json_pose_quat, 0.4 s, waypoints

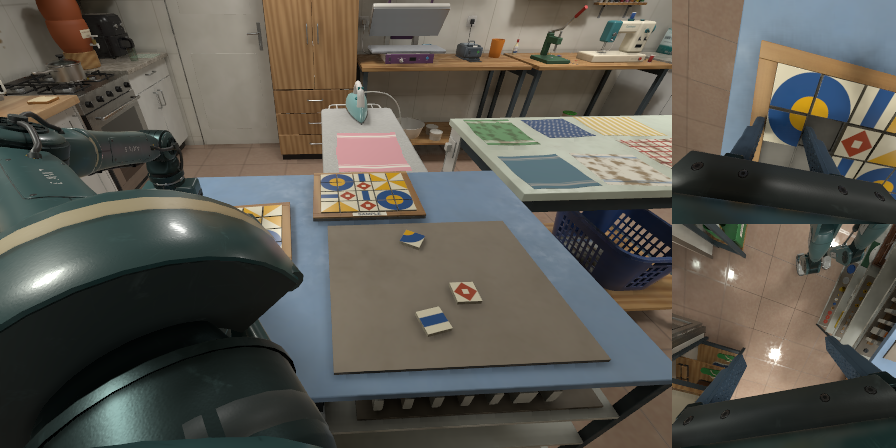R 300 -375 1241, 0 0 -100, 0 100 0, 110. L 117 766 940, -1 -1 -100, 89 -46 -1, 54. Base. Head 55 38. Camera 79 71 1407, 45 65 -61, 82 -57 0
{"right": {"position": [0.300, -0.375, 1.241], "rotation": [0.000, 0.001, -1.000, 0.000], "gripper": 0.110}, "left": {"position": [0.117, 0.766, 0.940], "rotation": [0.001, -0.853, -0.521, 0.007], "gripper": 0.054}, "base": [0.000, 0.000, 0.000], "head": [0.959, 0.662]}

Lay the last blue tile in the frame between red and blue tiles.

{"left": {"position": [0.127, 0.757, 0.960], "rotation": [0.002, -0.858, -0.514, 0.006], "gripper": 0.060}, "head": [0.958, 0.662]}
